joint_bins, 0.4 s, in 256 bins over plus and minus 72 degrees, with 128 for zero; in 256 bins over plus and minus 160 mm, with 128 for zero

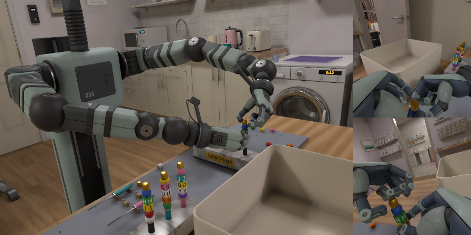R joints 85 16 78 69 2 4 -13, 662 102 108, 4 93 -37, 100 -4 0, 4, tips 13 25 104, 14 46 105, 5 38 52, -8 37 46. L joints 103 23 46 45 -10 -55 -16, 660 101 142, -34 -63 -70, -88 47 0, 19, tips 14 -16 91, 14 -59 91, 6 -37 59, -8 -34 54. Torso joints 643. Base. Camera 1002 -510 410, -66 68 -32, 74 67 -8

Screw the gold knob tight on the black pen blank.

128 128 128 129 128 128 128 0 128 125 130 128 130 130 128 128 128 128 128 128 130 129 127 132 129 132 129 54 128 128 128 128 128 128 128 128 129 128 128 129 128 128 128 128
